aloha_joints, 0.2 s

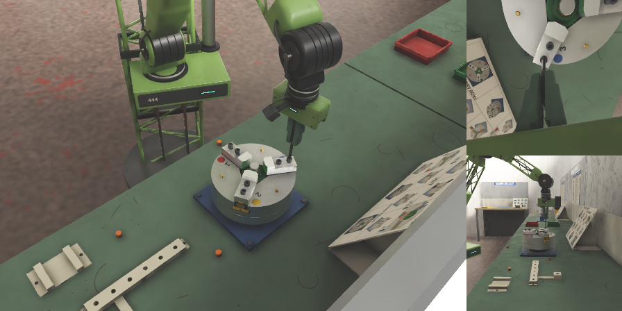R joints -16 26 97 0 57 71, 783 212 190, 0 0 -100, -82 -58 0, 5. Torso joints 567. Base. Camera 1393 -103 838, -67 19 -72, 25 97 2
[-0.284, 0.455, 1.700, 0.003, 0.990, 1.236, 0.05, 0.567, 0.000, 0.000, 0.000]

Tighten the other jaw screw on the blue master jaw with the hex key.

[-0.286, 0.455, 1.699, -0.001, 0.982, 1.598, 0.00, 0.567, 0.000, 0.000, 0.000]
